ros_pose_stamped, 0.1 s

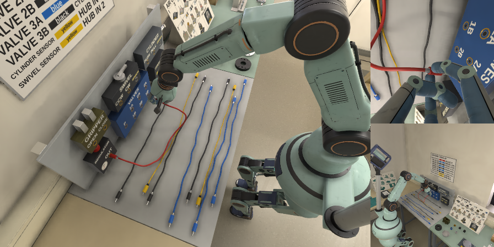R 571 -5 125, 30 -13 -94, 87 -36 33, 18, tips 0 28 100, 11 1 143, -11 2 142. Base. Camera 312 435 787, 17 -49 -86, -94 -34 1
pose: {position: {x: 0.5710, y: -0.0049, z: 0.1247}, orientation: {x: 0.820, y: 0.547, z: 0.089, w: 0.140}}
gripper: {position: 0.0176}
thumb: {thumb_x: 0.0000, thumb_y: 0.0280, thumb_z: 0.1003}
index: {index_x: 0.0112, index_y: 0.0006, index_z: 0.1425}
middle: {middle_x: -0.0110, middle_y: 0.0019, middle_z: 0.1421}
base: {forward: 0.0000, left: 0.0000, turn_left: 0.000}

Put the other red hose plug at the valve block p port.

pose: {position: {x: 0.5788, y: 0.0271, z: 0.1277}, orientation: {x: 0.775, y: 0.610, z: 0.099, w: 0.133}}
gripper: {position: 0.0145}
thumb: {thumb_x: 0.0000, thumb_y: 0.0280, thumb_z: 0.1004}
index: {index_x: -0.0089, index_y: -0.0020, index_z: 0.1309}
middle: {middle_x: 0.0087, middle_y: 0.0002, middle_z: 0.1302}
base: {forward: 0.0002, left: 0.0000, turn_left: 0.000}
